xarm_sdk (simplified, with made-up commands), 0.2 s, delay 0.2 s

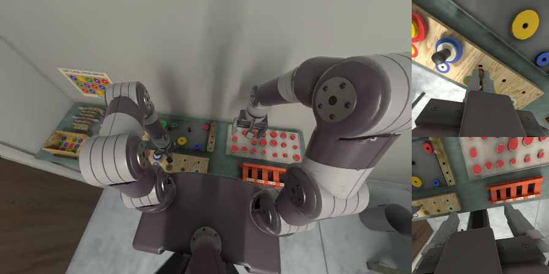R 345 -106 319, 0 0 -100, 0 -100 0, 94. L 285 259 85, 0 0 -100, 39 -92 0, 9. Base. Camera 6 11 871, 47 7 -88, 16 -99 0
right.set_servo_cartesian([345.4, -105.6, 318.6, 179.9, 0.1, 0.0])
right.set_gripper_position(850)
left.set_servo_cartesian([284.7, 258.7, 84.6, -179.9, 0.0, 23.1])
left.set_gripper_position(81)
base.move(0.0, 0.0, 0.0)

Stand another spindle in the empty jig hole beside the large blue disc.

right.set_servo_cartesian([345.0, -105.6, 319.0, 179.9, 0.1, 0.0])
left.set_servo_cartesian([283.6, 258.6, 69.4, -179.9, 0.1, 23.1])
left.set_gripper_position(4)
base.move(-0.1, 0.1, 0.0)
